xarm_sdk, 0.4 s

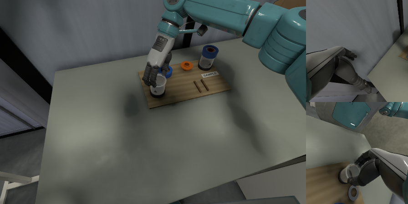R 514 -47 929, 0 -1 -100, -75 66 -1, 47, tips 15 15 124, 21 77 125, 4 78 125. L 526 252 1263, 0 0 -100, -100 0 0, 96, tips 15 12 123, 21 -106 124, 4 -106 125. Camera 168 -5 1281, 57 -4 -82, -7 -100 0
right.set_servo_cartesian([514.2, -47.4, 928.8, -179.5, -0.1, -131.7])
right.set_gripper_position(420)
right.move_thumb(15.2, 15.1, 124.5)
right.move_index(21.0, 77.2, 125.1)
right.move_middle(3.9, 78.0, 125.1)
left.set_servo_cartesian([525.9, 251.5, 1263.1, -180.0, 0.0, -90.0])
left.set_gripper_position(850)
left.move_thumb(15.2, 12.0, 123.1)
left.move_index(21.2, -105.7, 124.2)
left.move_middle(4.1, -106.2, 125.3)

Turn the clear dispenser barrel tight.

right.set_servo_cartesian([514.8, -45.8, 924.8, -179.9, 0.1, -181.4])
right.set_gripper_position(291)
right.move_thumb(16.0, 35.0, 121.4)
right.move_index(20.3, 64.4, 123.2)
right.move_middle(4.1, 71.2, 124.2)
left.set_servo_cartesian([526.6, 251.7, 1263.1, -180.0, 0.0, -90.0])
